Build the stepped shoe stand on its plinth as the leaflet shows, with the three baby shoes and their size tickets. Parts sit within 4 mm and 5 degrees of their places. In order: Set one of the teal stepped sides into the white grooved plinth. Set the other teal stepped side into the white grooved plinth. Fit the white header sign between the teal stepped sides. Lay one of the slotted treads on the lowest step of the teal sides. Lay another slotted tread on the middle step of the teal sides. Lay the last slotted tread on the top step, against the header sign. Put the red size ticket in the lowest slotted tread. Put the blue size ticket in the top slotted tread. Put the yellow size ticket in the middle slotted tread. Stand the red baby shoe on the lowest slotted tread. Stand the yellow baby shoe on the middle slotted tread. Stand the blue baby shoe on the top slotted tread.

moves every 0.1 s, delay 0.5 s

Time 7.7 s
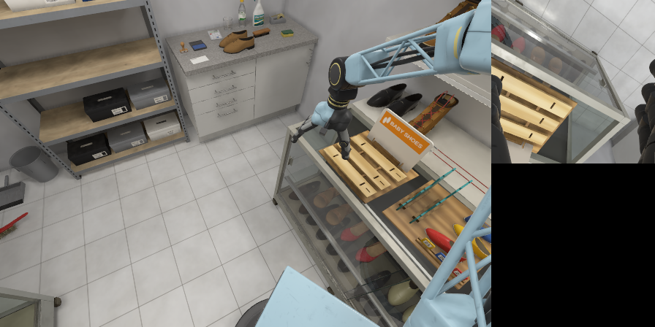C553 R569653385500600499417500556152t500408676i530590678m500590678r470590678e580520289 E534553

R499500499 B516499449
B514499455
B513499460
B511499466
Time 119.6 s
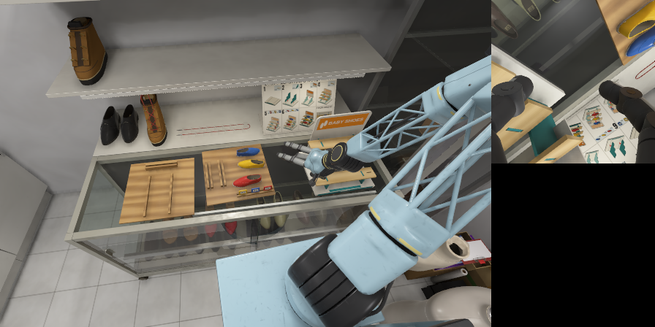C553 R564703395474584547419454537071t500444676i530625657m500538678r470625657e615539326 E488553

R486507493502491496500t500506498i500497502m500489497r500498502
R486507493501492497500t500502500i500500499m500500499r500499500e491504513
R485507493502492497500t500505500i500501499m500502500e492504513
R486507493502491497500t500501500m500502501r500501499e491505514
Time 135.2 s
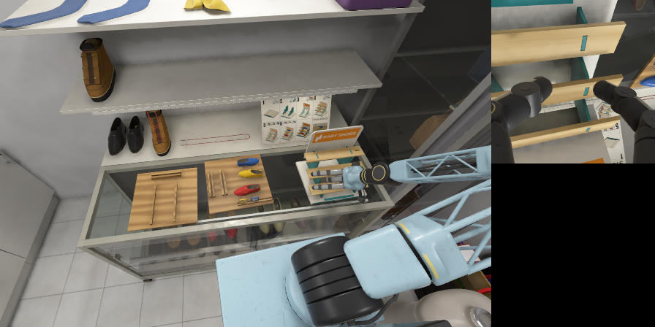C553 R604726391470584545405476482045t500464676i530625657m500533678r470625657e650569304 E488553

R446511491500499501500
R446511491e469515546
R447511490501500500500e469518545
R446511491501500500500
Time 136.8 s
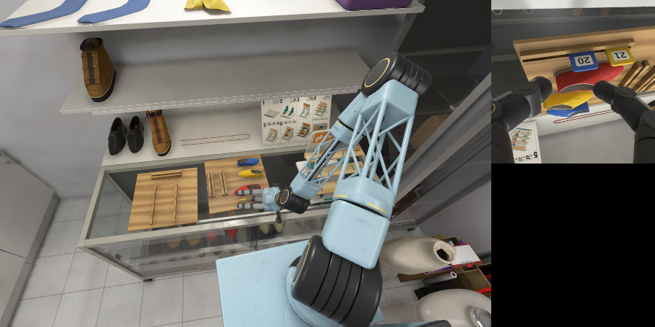C553 R521742377468582548405475480045t500464676i530625657m500533678r470625657e595586377 E488553

R500501501
R497507505498499501500
R495513509496499501500
R494516511496499501500
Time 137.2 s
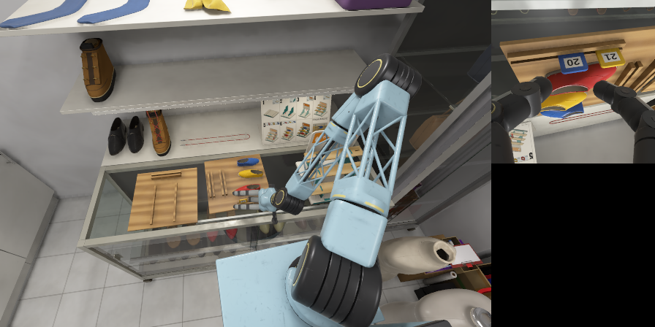C553 R518742377468582548405475480045t500464676i530625657m500533678r470625657e593588379 E488553

R494515510496500501500
R496513508497500501500
R497510505e501509502
R497509504e500509503
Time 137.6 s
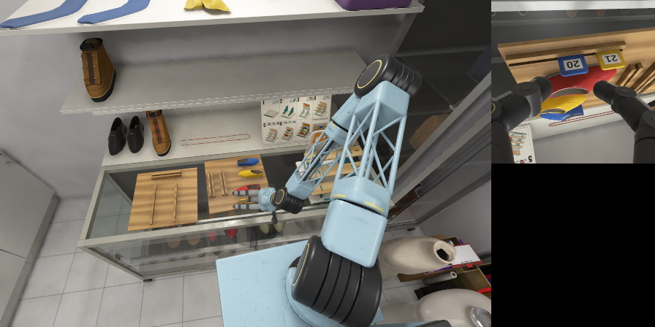C553 R517744378467582546406473480045t500464676i530625657m500533678r470625657e593589379 E488553

R497507504e498508503
R498504503e498505502
R499502500e500502501
hold
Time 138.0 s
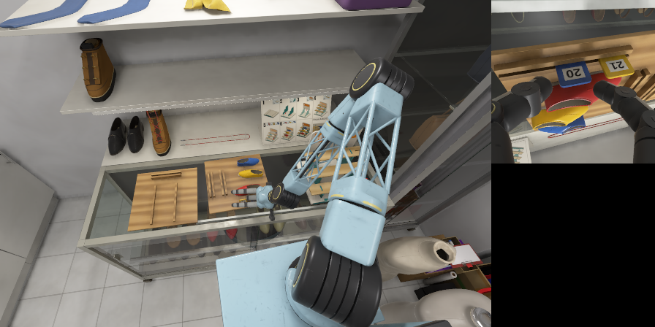C553 R515750382466584542406471481045t500464676i530625657m500533678r470625657e591591381 E488553

hold
hold
hold
Rt500502500m500498500
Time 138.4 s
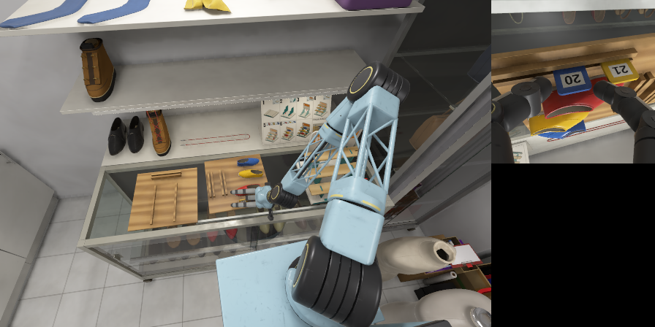C553 R514753383466584542406471481045t500464676i530625657m500533678r470625657e591595382 E488553

Rt500504500m500495500
Rt500504500
Rt500504500m500495500
Rt500501500m500499500
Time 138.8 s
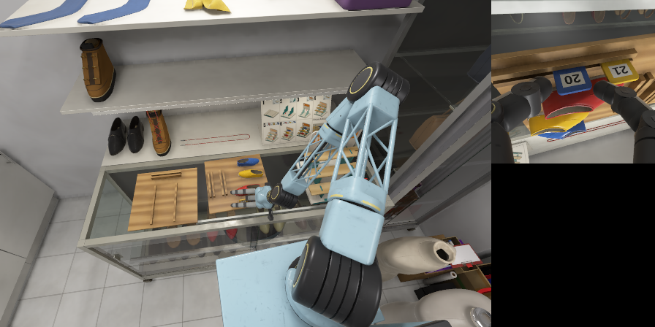C553 R514753383466584542406471481045t500464676i530625657m500533678r470625657e591595382 E488553

Rt500503499i500498502m500495498r500498502
Rt500506498i500493506m500490497r500494505
Rt500507498m500488497r500493506
Ri500492506r500492506
Rt500507498i500492506r500492506
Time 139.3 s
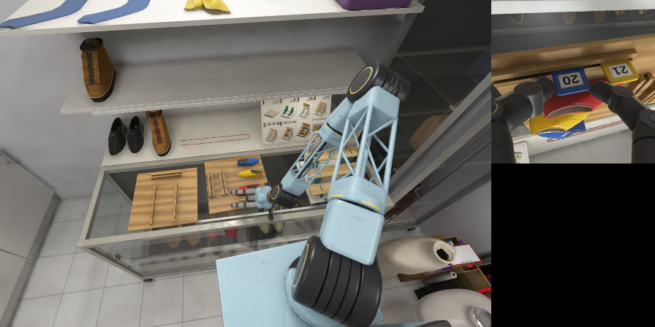C553 R514753383466584542406471481039t500467676i530625657m500530678r470625657e591595382 E488553

R500499500i500492506r500492506
R500495500i500492505r500492505
R500491500i500492505r500492505
R500488500i500492505r500492505
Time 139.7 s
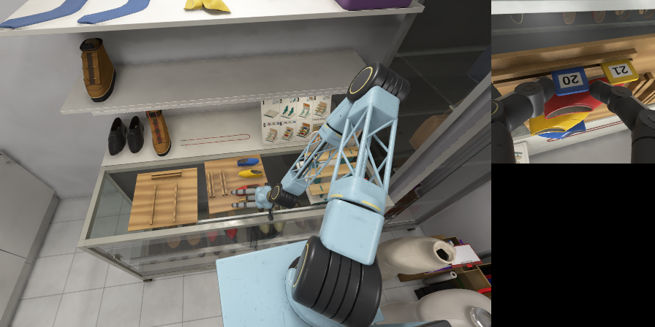C553 R514753383466584542406471481037t500468675i530619662m500528677r470619661e591595382 E488553

R500486500i500492505r500492505
R500486500i500492505r500492505
R499488500i500493503r500492504e501487495
R499493500
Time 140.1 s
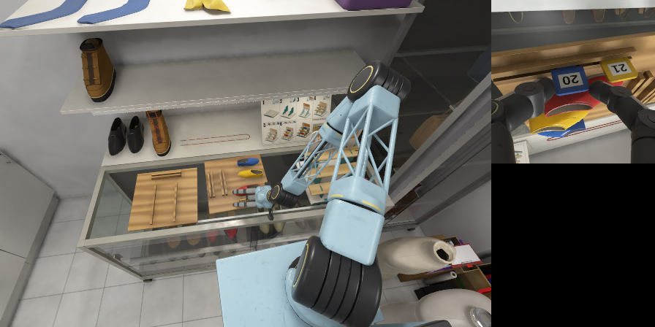C553 R514751383466584542406471481037t500468675i530609669m500528678r470610668e591594381 E488553

hold
Ri500498501r500497501
hold
R502499501
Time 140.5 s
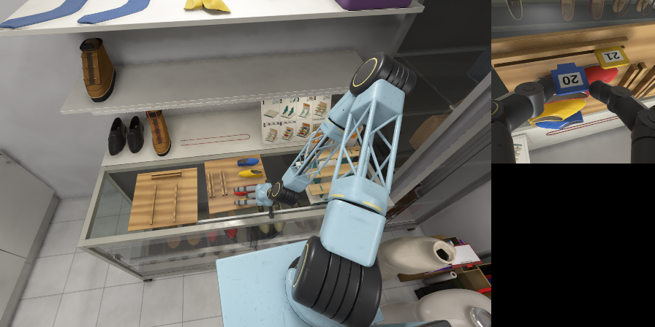C553 R514746383466584542406471481037t500468675i530600674m500528678r470600674e590588380 E488553

R510496504
R520493507
R532488511e528480479
R539485514e534476473
R545482517e536472467
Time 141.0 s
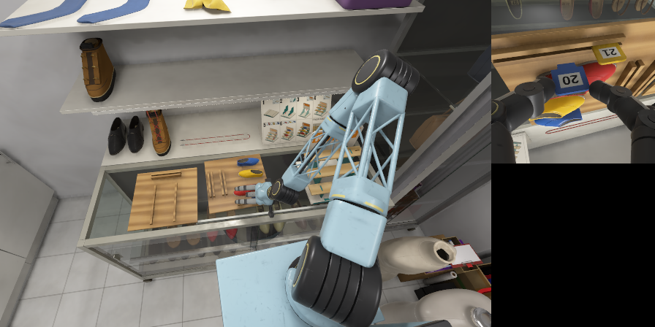C553 R514744383466584542406471481037t500468675i530596676m500528678r470595676e590586379 E488553

R547481518e536472463
R548480518e534473461
R548479518e533476460
R548479518500500499500e532479459
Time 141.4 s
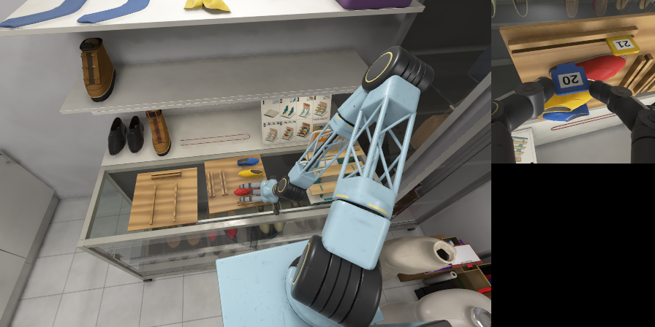C553 R521742386466584542406471481037t500468675i530595676m500528678r470594676e597581374 E488553

R548479518
R547479518
R547479518501501500500
R547479518
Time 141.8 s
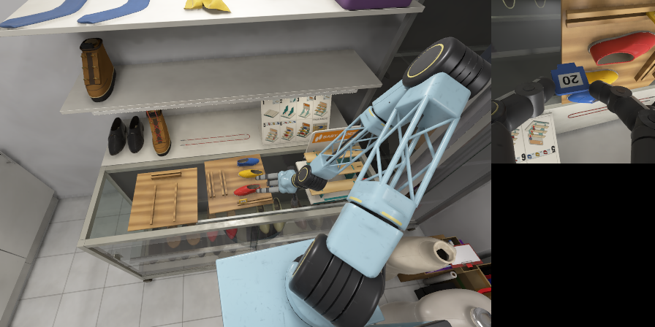C553 R541734393466584542406471481037t500468675i530595676m500528678r470594676e611569359 E488553

R548479518
R548479518
R548480518
R547481518501500500500
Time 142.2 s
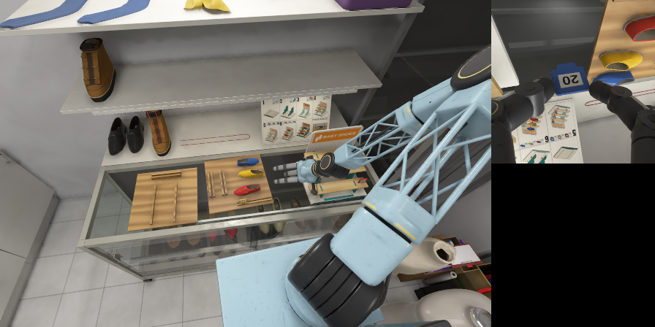C553 R561725401466584542406472481037t500468675i530595676m500528678r470594676e624561342 E488553

R547481518
R548481518e518510473
R548482519e515510478
R548484520e514513481
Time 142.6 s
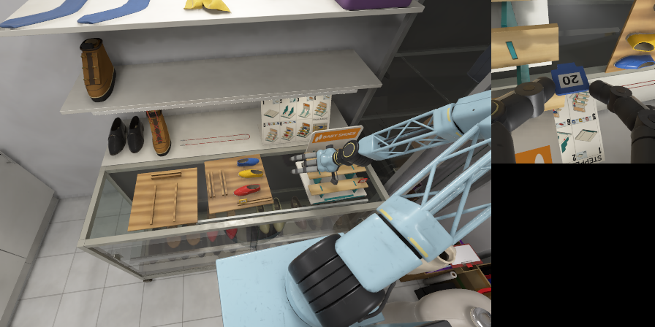C553 R581716408467584543406472481037t500468675i530595676m500528678r470594676e636560324 E488553

R549486519500500499500e514517485
R550488519
R549491519501501499500
R546498518
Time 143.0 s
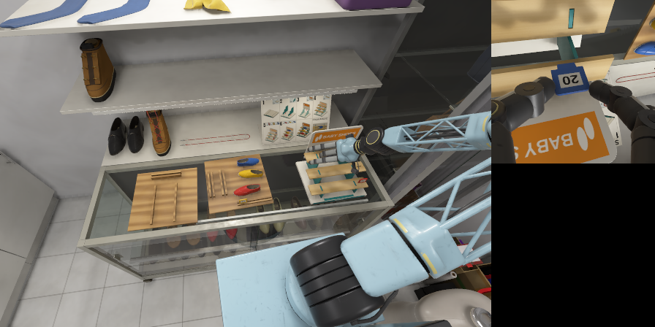C553 R601708416467584543406473481037t500468675i530595676m500528678r470594676e645565310 E488553

R542503517
R533508513
R522511510
R512514507
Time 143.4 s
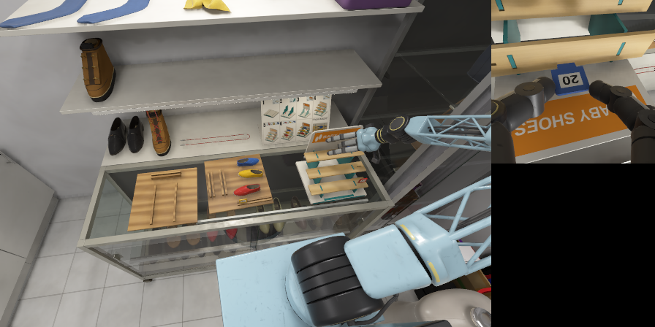C553 R622702424467584543406473481037t500468675i530595676m500528678r470594676e651571303 E488553

R507515506
R505515505
R504512505
R501508503
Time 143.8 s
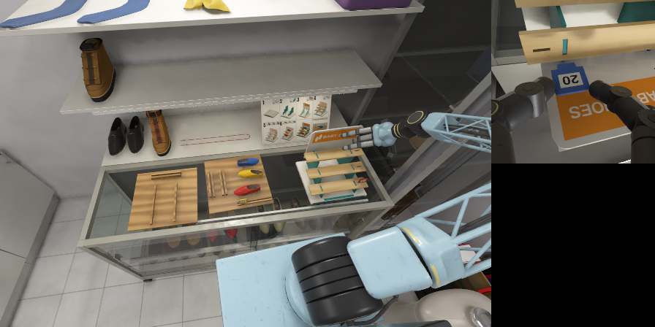C553 R640703430467584544406473481037t500468675i530595676m500528678r470594676e655581302 E488553

hold
hold
hold
R500501500
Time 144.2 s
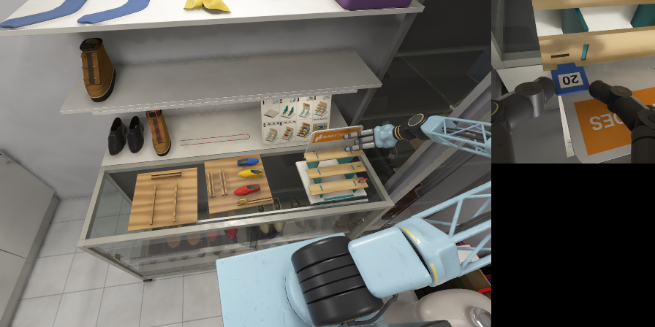C553 R644709433468584544405473481037t500468675i530595676m500528678r470594676e657587305 E488553

R499503500
R499503500
R500503500
R500503500
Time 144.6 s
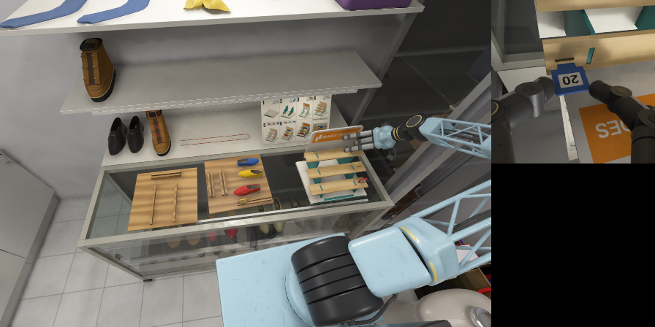C553 R645711434468584544405474481037t500468675i530595676m500528678r470594676e657589306 E488553

R500503500
R500503500
R500503500
hold
